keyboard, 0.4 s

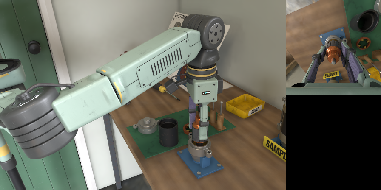R 114 383 527, 0 100 0, -7 0 100, 40. Base. Camera 497, -4 47 88, 100 9 0

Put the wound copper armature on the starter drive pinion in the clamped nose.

> f1 z14
